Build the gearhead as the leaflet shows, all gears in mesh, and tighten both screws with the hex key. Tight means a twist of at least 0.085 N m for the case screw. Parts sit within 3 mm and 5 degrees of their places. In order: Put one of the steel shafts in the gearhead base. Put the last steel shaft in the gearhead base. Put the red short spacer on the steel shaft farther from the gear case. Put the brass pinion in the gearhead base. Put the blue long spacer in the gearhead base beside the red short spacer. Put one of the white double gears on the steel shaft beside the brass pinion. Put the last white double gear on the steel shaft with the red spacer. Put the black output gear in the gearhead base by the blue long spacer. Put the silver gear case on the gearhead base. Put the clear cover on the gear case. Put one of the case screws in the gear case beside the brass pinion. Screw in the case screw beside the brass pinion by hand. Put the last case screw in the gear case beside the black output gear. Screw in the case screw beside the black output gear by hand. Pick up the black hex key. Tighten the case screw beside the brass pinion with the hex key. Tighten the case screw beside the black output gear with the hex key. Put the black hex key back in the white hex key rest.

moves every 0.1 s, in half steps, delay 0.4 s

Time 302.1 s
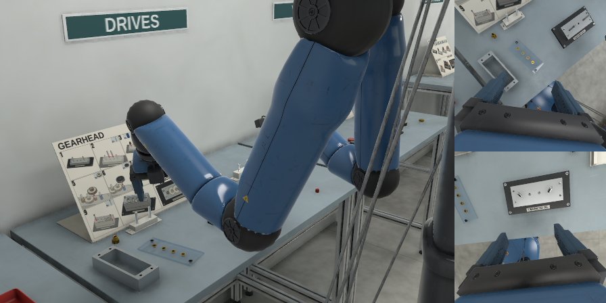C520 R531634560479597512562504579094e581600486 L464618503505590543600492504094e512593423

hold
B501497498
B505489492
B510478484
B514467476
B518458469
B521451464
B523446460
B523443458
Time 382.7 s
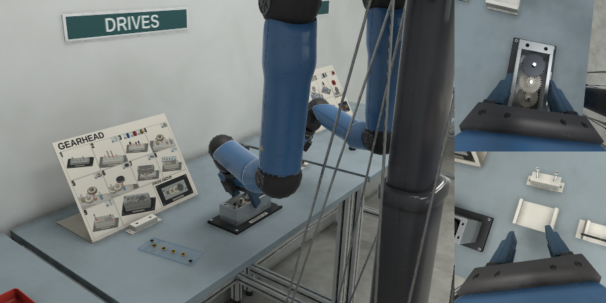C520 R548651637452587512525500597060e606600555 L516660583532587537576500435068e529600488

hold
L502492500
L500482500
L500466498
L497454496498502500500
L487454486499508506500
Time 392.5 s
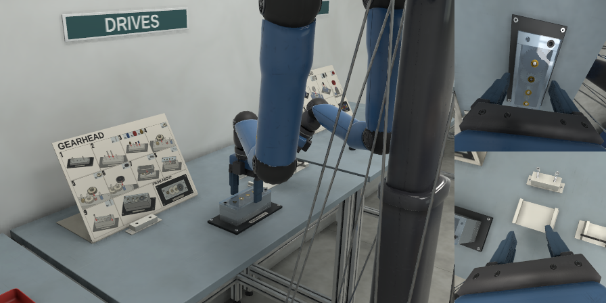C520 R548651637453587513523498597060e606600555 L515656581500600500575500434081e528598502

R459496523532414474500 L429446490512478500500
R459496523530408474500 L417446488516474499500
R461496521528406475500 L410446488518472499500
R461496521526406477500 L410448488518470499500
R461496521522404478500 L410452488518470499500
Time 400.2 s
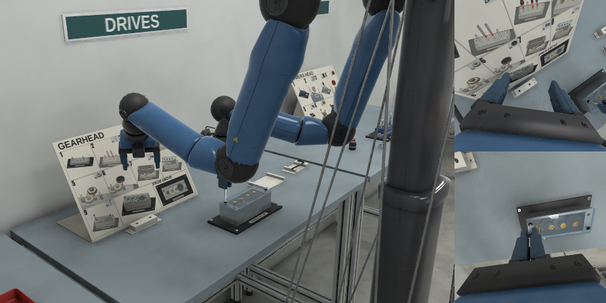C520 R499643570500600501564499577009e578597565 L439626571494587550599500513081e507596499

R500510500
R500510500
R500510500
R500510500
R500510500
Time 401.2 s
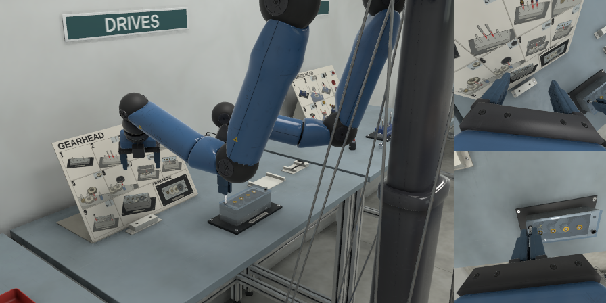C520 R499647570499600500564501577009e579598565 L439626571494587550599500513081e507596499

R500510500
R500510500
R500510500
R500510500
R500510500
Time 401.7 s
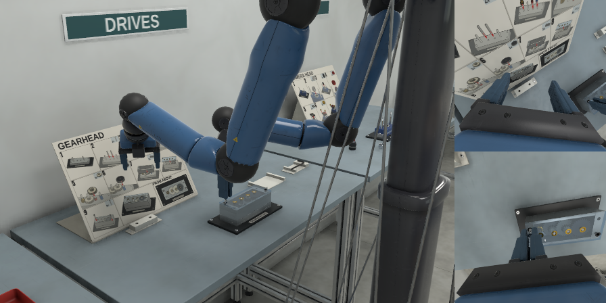C520 R500651570499600500564501577009e580598565 L439626571494587550599500513081e507596499

R500508500
hold
hold
R502502500500546498500
R502502500500592498500
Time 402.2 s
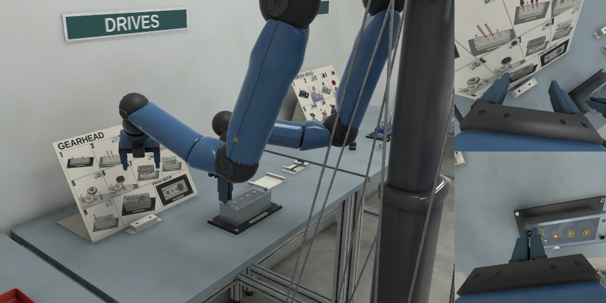C520 R500654570499600500564501577009e580598565 L439626571494587550599500513081e507596499

R500502500500608500500
R500502500500608500500
R500502498498608500500
R500502498498610500500
R500502498498610500500
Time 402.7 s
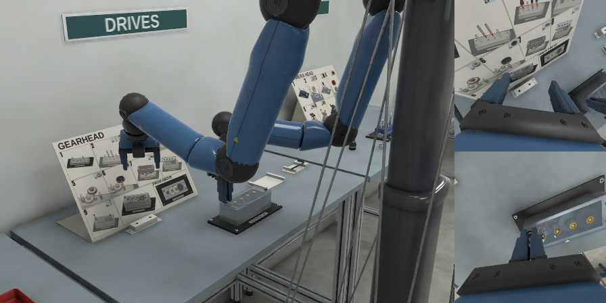C520 R499654570499600500580501560009e580598565 L439626571494587550599500513081e507596499

R500502498498610500500
R500502498498610500500
R498502500498610500500
R498502500498610498500
R498502500498610498500
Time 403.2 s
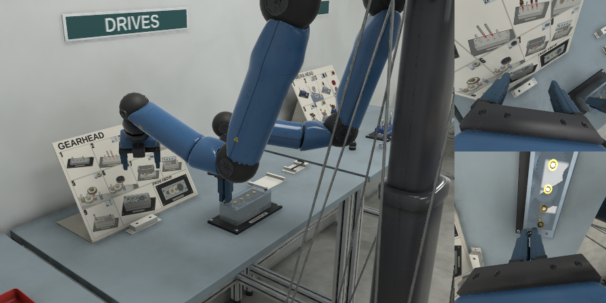C520 R500654570499600500588501452009e580598565 L439626571493587550599500513081e507596499

R498502500500612500500
R498502500500610500500
R498502500500610500500
R498502500500610500500
R498502500498610500500
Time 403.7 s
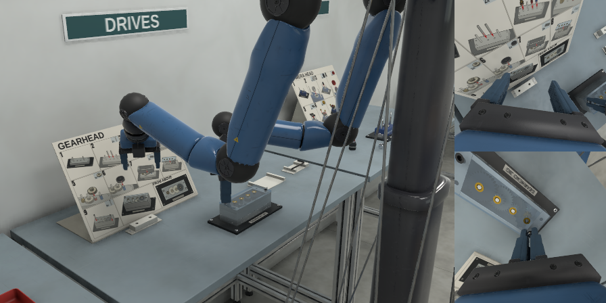C520 R500654570500600500502500400009e580598565 L439626571493587550599500513081e507596499

R498502502498610500500
R498502502500610500500
R498502502500610500500
R498502502500610500500
R500502502500610500500
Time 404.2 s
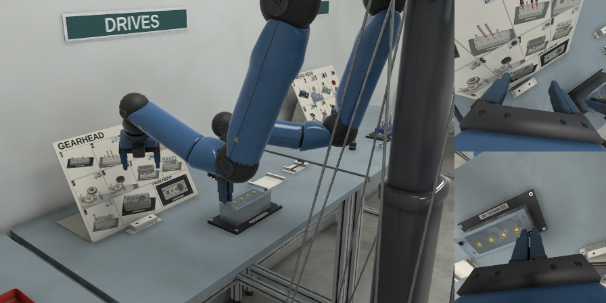C520 R500654570500600500420500440009e579598565 L439626571493587550599500513081e507596499

R500502502500610500500
R500502502500604500515
R500502502500564500507
R500502502500522500500
hold
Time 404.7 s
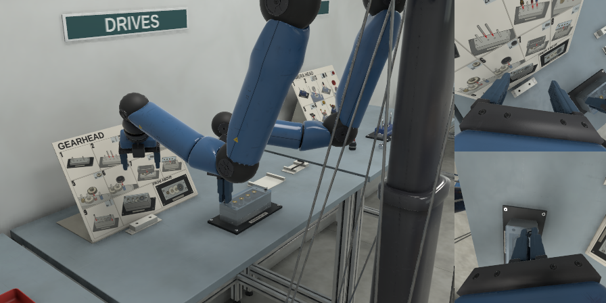C520 R500654570500600499412500548009e579598565 L439626571493587550599500513081e507596499

hold
hold
hold
hold
hold
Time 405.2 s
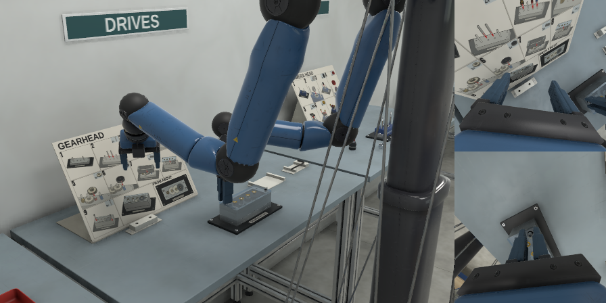C520 R500654570499600500446500584023e580598565 L439626571494587550599500513081e507596499

hold
hold
R500498500502456500500
R500498500502412500500
R500500500500398500500
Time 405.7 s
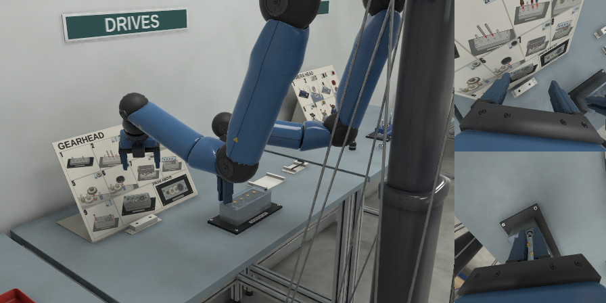C520 R499654570499600500446500584016e580598565 L439626571494587550599500513081e507596499

R502500500500396500500
R502500500500394500500
R500500500500396500500
R500500500500396500500
R500498500502396500500
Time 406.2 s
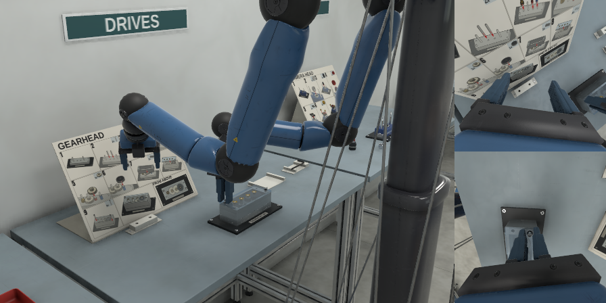C520 R499654570499600500407500536016e580598565 L439626571494587550599500513081e507596499

R500498500502396500500
R500500498500396500500
R500500500500396500500
R500500500500396500500
R502500500500394500500
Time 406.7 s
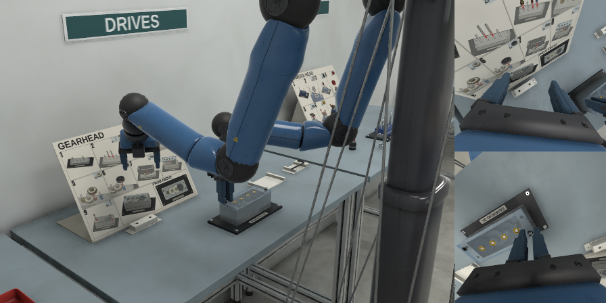C520 R500654570500600500420500440016e580598565 L439626571494587550599500513081e507596499

R502500500500394500500
R500500500500396502500
R500498500502396502500
R500498500502396500500
R500500500500396500500
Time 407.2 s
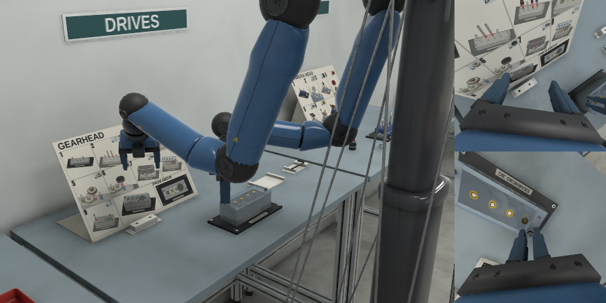C520 R500654570500600500508500400016e579598565 L439626571494587550599500513081e507596499

R500500500500396500500
R500500500502396500500
R500500500502396500500
R502500500500396500500
R502498500500396500500
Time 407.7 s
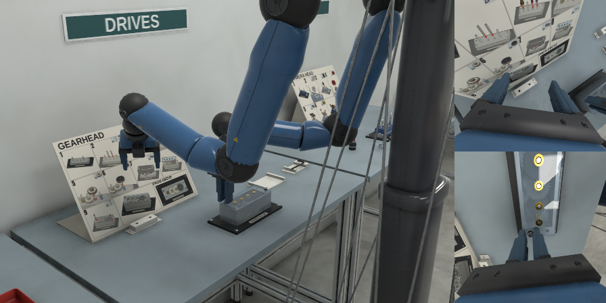C520 R499654570500600500583500445016e580598565 L439626571494587550599500513081e507596499

R500498500500396502500
R500500500500396502500
R500500500500402500500
R500500500500440500500
R500500500500480500500
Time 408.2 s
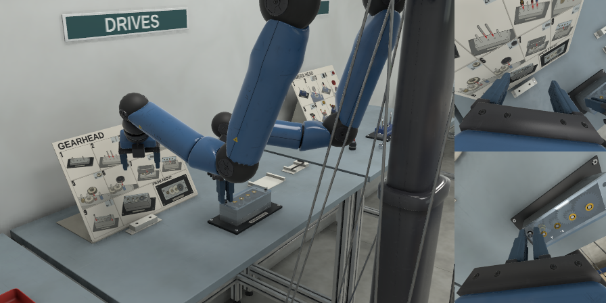C520 R500654570500600500587500550016e579598565 L439626571494587550599500513081e507596499

hold
R500498500500500500484
hold
hold
hold
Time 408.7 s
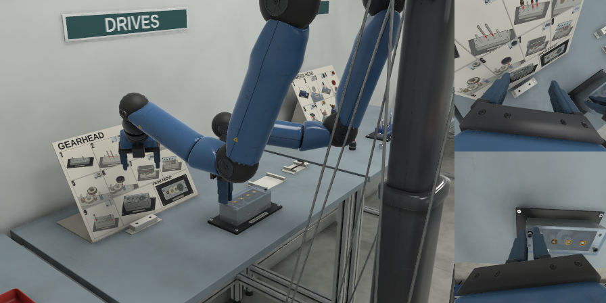C520 R500654570500600500546500589016e580598565 L439626571494587550599500513081e507596499

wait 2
R500500500500508500500
R500500500500546500500
R500500500500588500500
R500500500500606500500
R500500500500608500500
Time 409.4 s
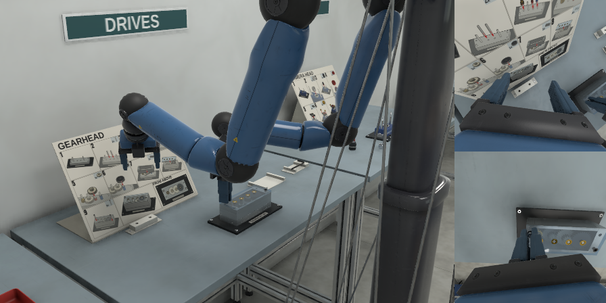C520 R499654570500600499546501589009e580598565 L439626571494587550599500513081e507596499

R500500500500608500500
R500500500500608500500
R500500500498608500500
R500500500498608500500
R500500500498610500500
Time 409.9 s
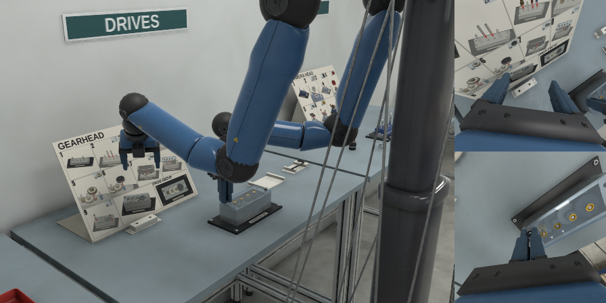C520 R500654570499600500595501532009e580598565 L439626571494587550599500513081e507596499

R500500500500608500500
R498500500500608498500
R498500500498608500500
R498500500498608500500
R498500500498608500500
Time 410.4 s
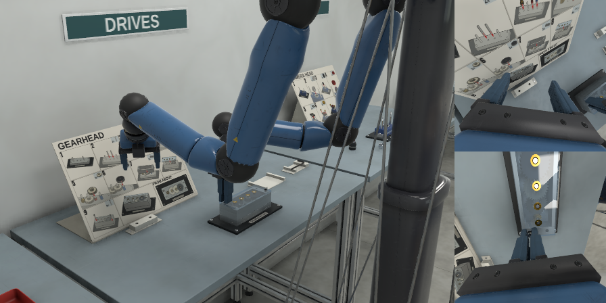C520 R500654570499600500575501434009e580598565 L439626571494587550599500513081e507596499

R498500500500610500500
R498500500500610500500
R498500500500608500500
R498500500500608500500
R498500502500608500500
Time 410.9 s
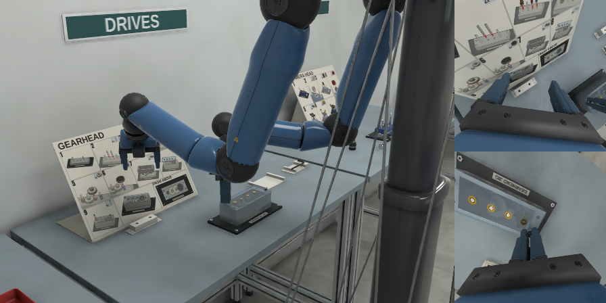C520 R500654570500600500480500402009e580598565 L439626571493587550599500513081e507596499

R498500502500608502500
R498500502500610502500
R500500502498610500500
R500500502498608500500
R500500502500608500500
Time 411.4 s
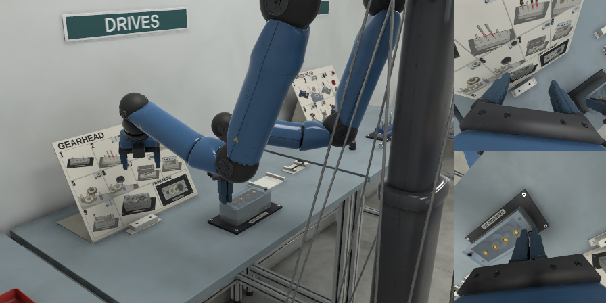C520 R500654570500600500405500468009e579598565 L439626571493587550599500513081e507596499

R500500502500608500500
R500500502500602500514
R500500502500564500507
hold
hold
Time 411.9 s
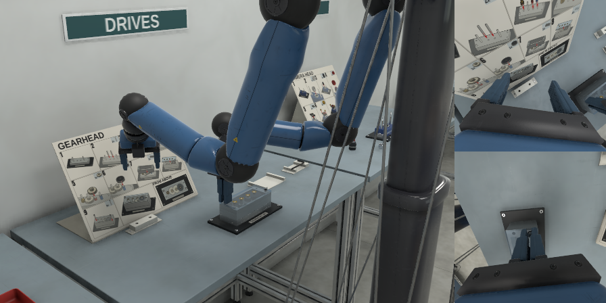C520 R500654570500600499425500566009e580598565 L439626571494587550599500513081e507596499

R500500500500500500500
hold
R500498498
hold
hold
